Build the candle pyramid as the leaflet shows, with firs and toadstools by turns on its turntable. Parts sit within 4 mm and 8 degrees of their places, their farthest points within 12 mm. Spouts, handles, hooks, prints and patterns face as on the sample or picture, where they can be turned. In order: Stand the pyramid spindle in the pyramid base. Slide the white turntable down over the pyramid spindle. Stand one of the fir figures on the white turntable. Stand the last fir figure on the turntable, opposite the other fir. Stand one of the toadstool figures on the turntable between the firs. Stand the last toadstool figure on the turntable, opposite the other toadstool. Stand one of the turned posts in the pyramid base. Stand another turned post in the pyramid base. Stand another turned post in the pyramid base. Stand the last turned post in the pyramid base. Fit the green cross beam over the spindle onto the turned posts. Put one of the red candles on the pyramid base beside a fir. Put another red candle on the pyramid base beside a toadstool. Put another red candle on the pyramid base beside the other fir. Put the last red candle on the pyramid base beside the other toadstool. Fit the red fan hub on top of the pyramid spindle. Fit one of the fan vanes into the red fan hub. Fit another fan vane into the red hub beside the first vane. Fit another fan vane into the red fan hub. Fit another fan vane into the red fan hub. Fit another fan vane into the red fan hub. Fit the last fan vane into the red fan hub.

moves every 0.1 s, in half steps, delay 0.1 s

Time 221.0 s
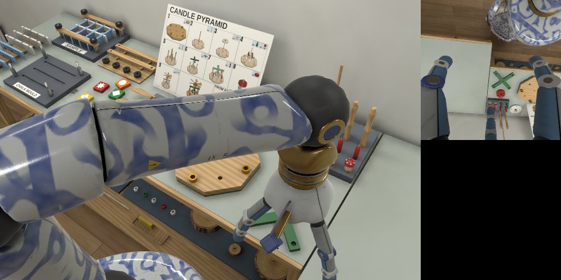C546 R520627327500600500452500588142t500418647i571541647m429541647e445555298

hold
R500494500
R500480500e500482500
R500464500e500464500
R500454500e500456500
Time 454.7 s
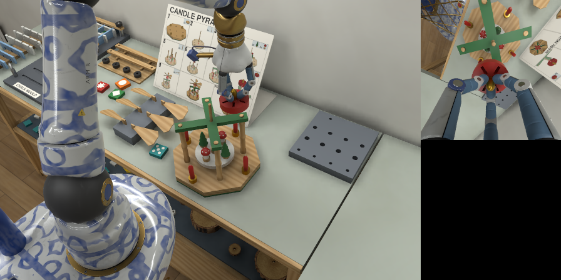C546 R501646438500600500559500581011t500487646i511506646m488507646e444551392

R487490506
R496496501
R501500502501500502500
hold
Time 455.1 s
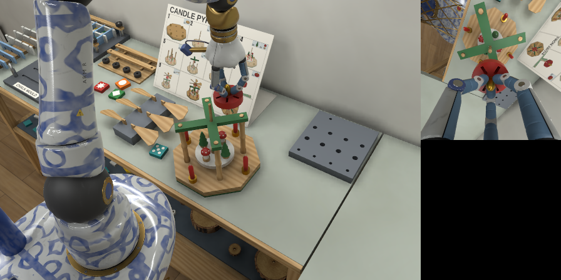C546 R498645439500600500561500580011t500487646i511506646m488507646e441550391

Rm514491492
hold
hold
R489500499
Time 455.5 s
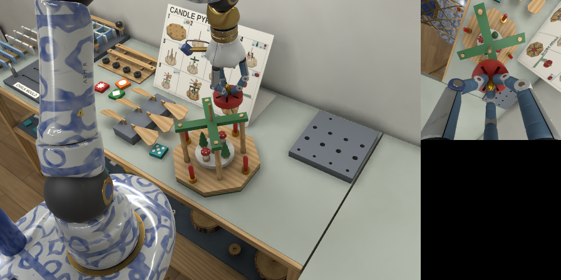C546 R498645439500600500561500580011t500487646i511506646m488507646e442550391

R477500501e484498497
R461500504
R451502505501500502500
R455502504
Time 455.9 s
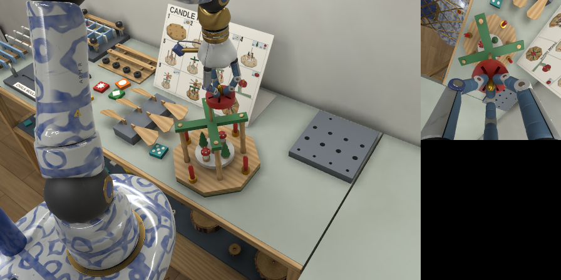C546 R492645440500600501561500580011t500487646i511506646m488507646e439550390

R467506502
R484510501
R494514500
R500514500
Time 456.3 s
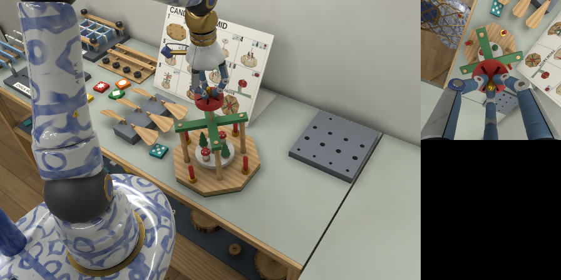C546 R486647440499600501561500580011t500487646i511506646m488507646e436548388

R500514500
R499514498
R499512498
R500510500
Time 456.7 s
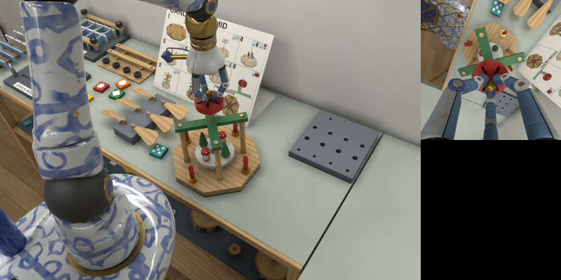C546 R486650440499600501560500580011t500487646i511506646m488507646e437549389

hold
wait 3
Ri486491492
hold
hold
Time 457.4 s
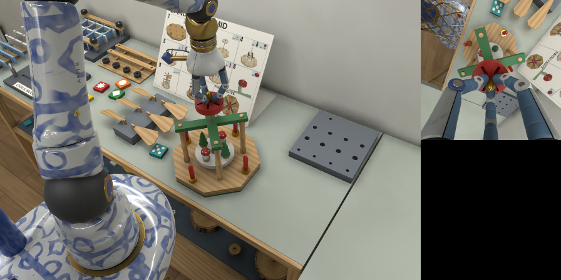C546 R486650440499600501560500580011t500487646i511506646m488507646e437549389

R502510499
R502516499500498500500
R500520500
R499518498
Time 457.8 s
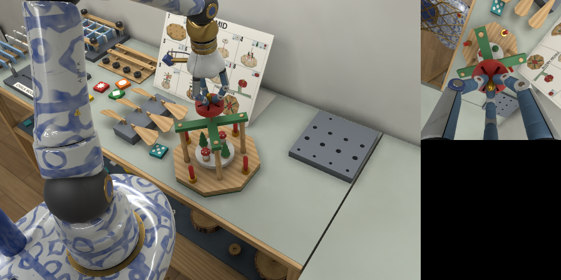C546 R486652440499600501560500580011t500487646i511506646m488507646e437550390

R499512498
hold
R500504500
R500500500
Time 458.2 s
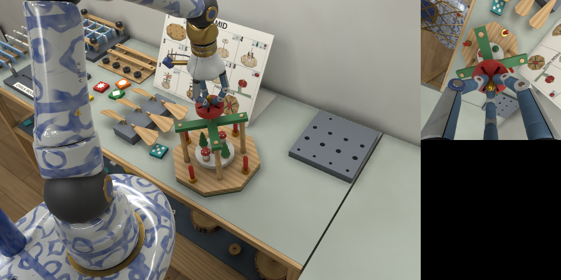C546 R486653440499600501560500580010t500487646i511506646m488507646e437550391

hold
hold
R500500500
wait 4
Rt500506497i493495496m507496496
Rt500499500i499500500m501500500
Ri501500500m499500500
R500502500t500499500i501501500m499501500
Rt500498500i502501500m498501500
Rt500498500i502501500m498501500
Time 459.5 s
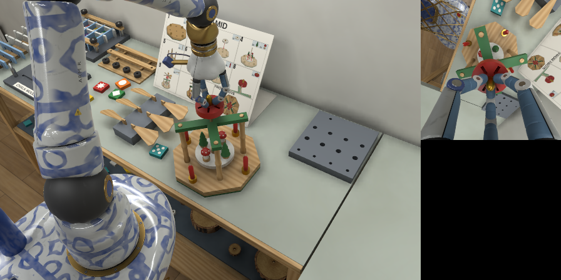C546 R486653440499600501560500580014t500485646i513507647m486508646e437550391

R500500500t500491500i510506500m492505500
Rt500491500i512507500m489506500
Rm490506500
Ri504502500m495503500
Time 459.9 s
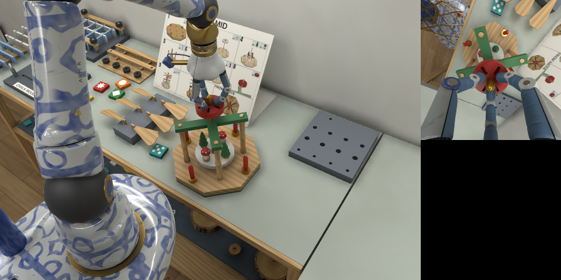C546 R486653440499600501560500580029t500477646i520511646m481511646e437550391

Ri500501500m497502501
Ri499500500m499501501
hold
hold
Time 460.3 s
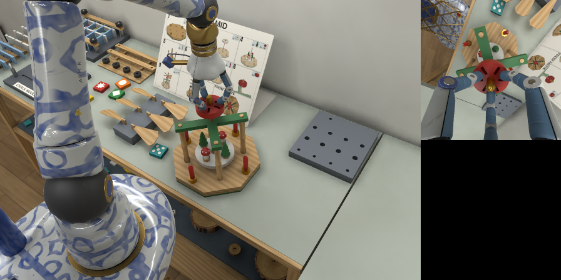C546 R486653440499600501560500580038t500474646i523514646m476514646e437550391

R500494500m500500501
R500482500
R500464500m502499500
R498448501
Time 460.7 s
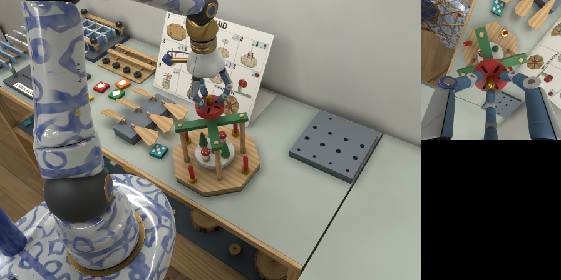C546 R486651440499600501560500580038t500474646i523513646m475514647e437549390

R493448504
R480458511
R464478520499502498500
R446504528
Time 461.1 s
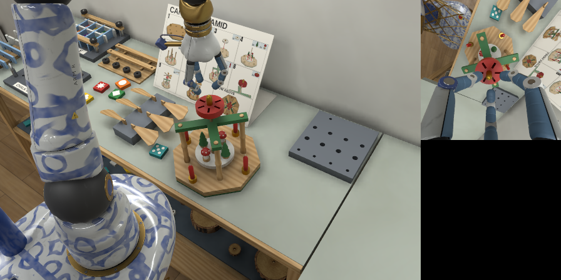C546 R483641442499600501560500580037t500474646i523513646m477513647e436547385

R432528537
R423548542498500501500
R417560541498502501500e465520541
R417562541
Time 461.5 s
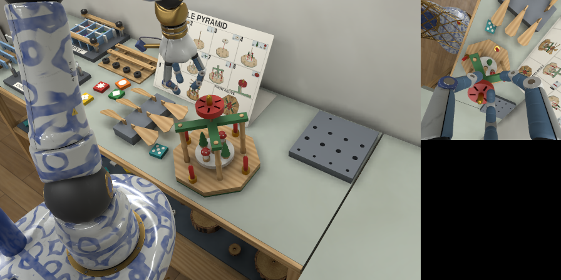C546 R468648450500600500561500580037t500474646i523513646m477513647e431548388

R417562541499502498500
R419562543
R419564543
R419564541
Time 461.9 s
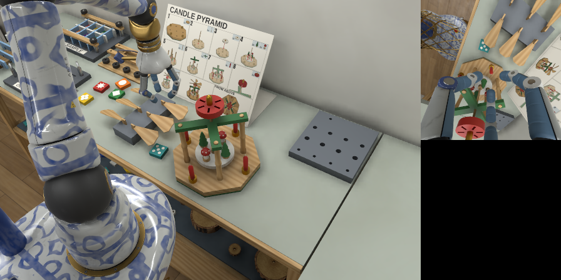C546 R450662460501600498562500579037t500474646i523513646m477513647e423554397

R419562541502502499500
R419562541
R419562543500500500500
R419562543500500500500e451558539
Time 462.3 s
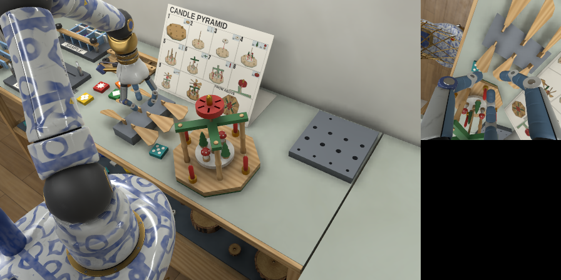C546 R432676469502600498562500578037t500474646i523513646m477513647e414563407

R422560540500502500500
R430552537
R447542530
R462528520
